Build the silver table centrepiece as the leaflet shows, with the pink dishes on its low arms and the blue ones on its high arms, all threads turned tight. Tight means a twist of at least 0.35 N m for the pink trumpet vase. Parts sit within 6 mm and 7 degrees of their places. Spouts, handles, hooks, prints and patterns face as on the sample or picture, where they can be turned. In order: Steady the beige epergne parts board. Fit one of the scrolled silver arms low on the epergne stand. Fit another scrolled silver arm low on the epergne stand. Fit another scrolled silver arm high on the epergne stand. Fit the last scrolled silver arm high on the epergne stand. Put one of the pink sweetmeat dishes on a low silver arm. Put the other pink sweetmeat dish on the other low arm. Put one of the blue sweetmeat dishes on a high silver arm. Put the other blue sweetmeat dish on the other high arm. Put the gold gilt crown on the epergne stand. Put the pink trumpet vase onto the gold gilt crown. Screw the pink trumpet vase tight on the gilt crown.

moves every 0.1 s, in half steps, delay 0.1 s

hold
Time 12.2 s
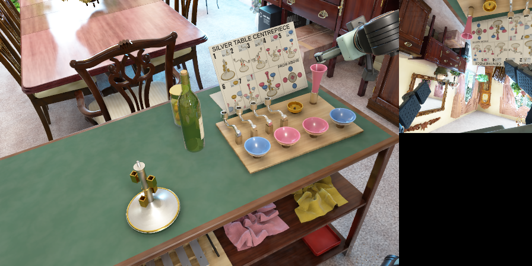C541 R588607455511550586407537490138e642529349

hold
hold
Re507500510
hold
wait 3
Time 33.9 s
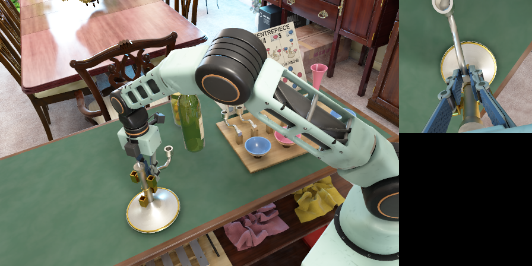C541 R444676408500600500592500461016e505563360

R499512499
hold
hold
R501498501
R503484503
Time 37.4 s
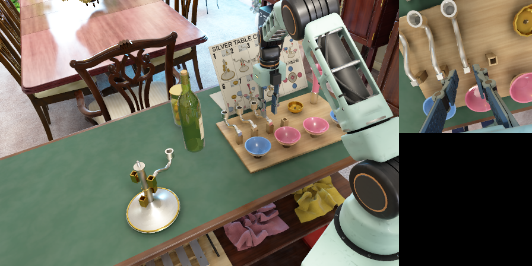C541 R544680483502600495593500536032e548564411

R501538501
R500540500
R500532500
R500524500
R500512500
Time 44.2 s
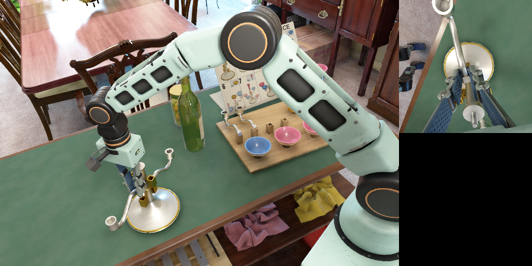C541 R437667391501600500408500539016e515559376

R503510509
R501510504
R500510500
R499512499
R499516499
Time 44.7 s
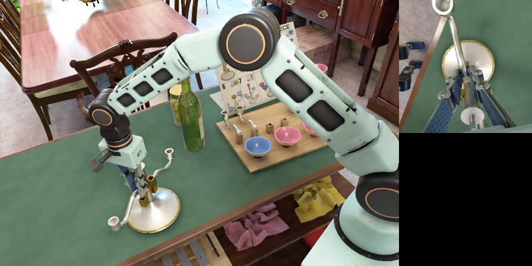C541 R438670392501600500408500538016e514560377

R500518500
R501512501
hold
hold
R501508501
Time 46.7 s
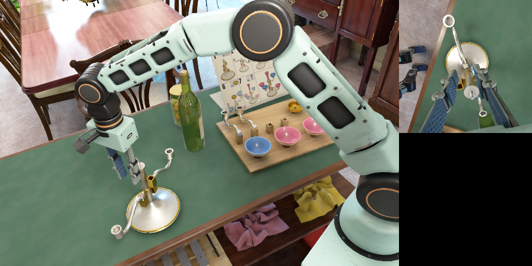C541 R436649390498600502411497546032e519553372

R525390523504534507500
R544408543504546510500
R565458562504554513500
R578502575503558514500
R583532581501556513500
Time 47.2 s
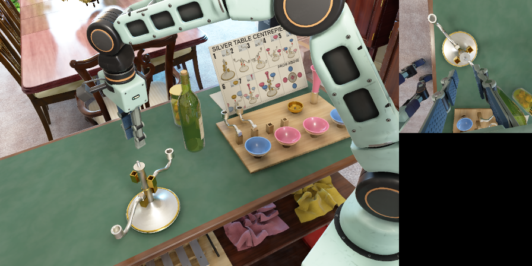C541 R447627400490599509437487576032e534541366

R585542580500552514500
R583546578498552513500
R583546578497552511500
R582548580494552508500
R583546578493552507500
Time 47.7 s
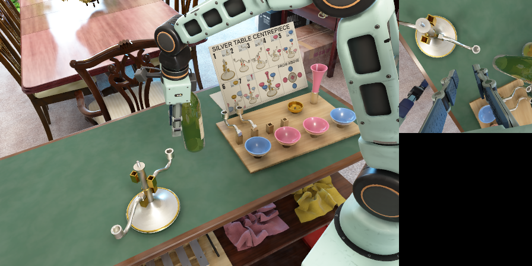C541 R470639422484598514484483597032e547536366

R583546578493552507500
R585548580490552507500
R583548578489552505500
R583548578489552503500
R582546577489552500500
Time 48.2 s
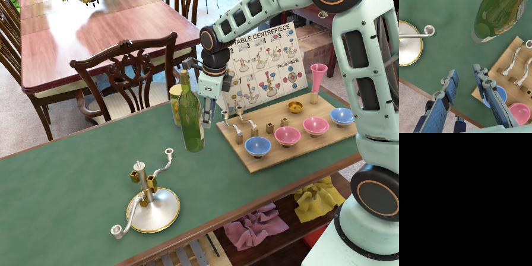C541 R492652444485598512534493594032e549538374

R585546577487552498500
R582546574486550497500
R583546575486552494500
R576548571487548493500
R571550565487546493500
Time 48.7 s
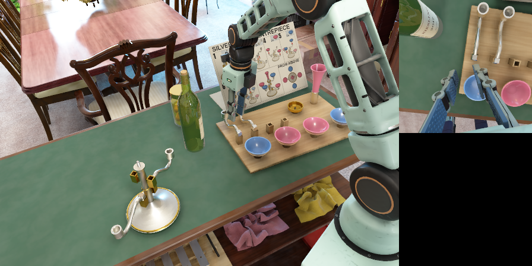C541 R515665464492600505574502567032e547546390

R562552556489544491500
R550552546490538490500
R531544529493528490500
R515532513496516493500
R507516504499508496500
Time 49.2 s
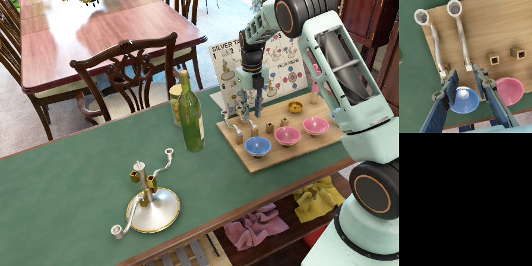C541 R528678477501600496593501538032e544561406

R501504501499502499500
hold
hold
R501512501
R503526500
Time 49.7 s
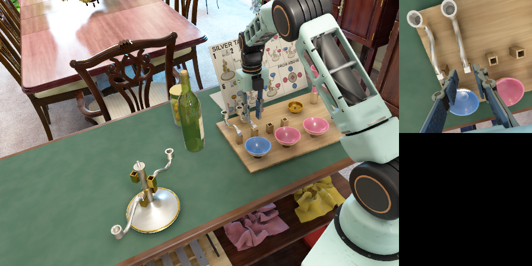C541 R529679477502600495593500536032e543563408

R503538500
R501540501
R503534500
R500524500
R500514500
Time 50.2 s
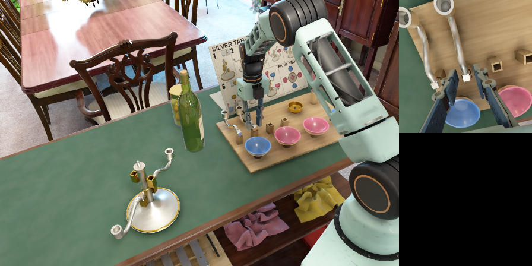C541 R529689477502600495593500536032e542567411

hold
hold
R500498500500500500468
hold
R500500500
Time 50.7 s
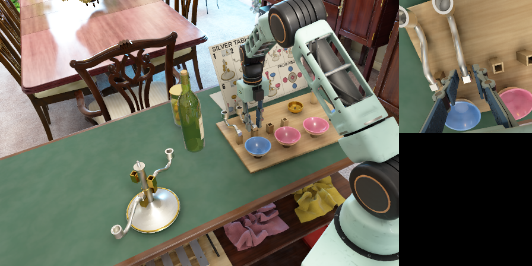C541 R529690477502600495593500536027e542568411

hold
hold
hold
R500498500
R500488500
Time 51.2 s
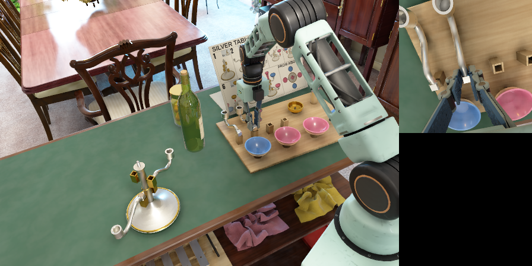C541 R529690477502600495593500536016e542568411

R500476500
R500462500e498480483
R500452500
R499444499
R500442500
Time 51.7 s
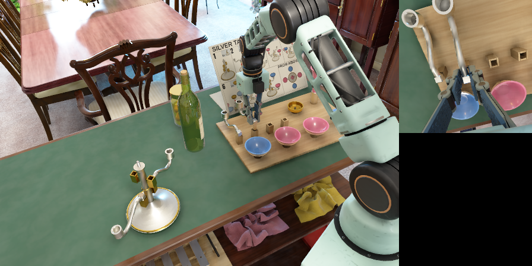C541 R529681477502600494593500536016e542564409

R500456500
R500472500
R500486500
hold
hold
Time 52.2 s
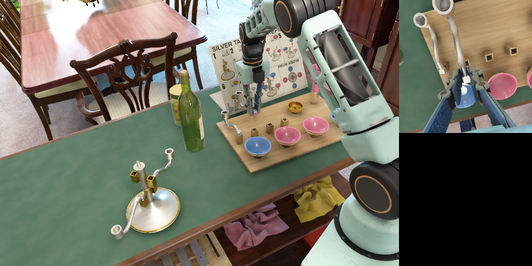C541 R529672477502600494593500536016e543560405

hold
R496486496504498504500
R492470489507494507500
R485454467511490509500
R474446444511486509500
R466446421511484509500
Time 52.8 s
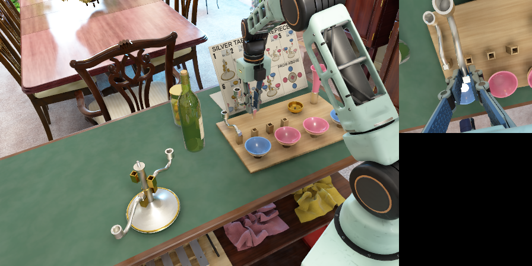C541 R527667474498600499591502540016e546553399

R461454407510482510500
R460460397510482510500
R460466394510482507500
R454470397508484506500
R447468398507484504500
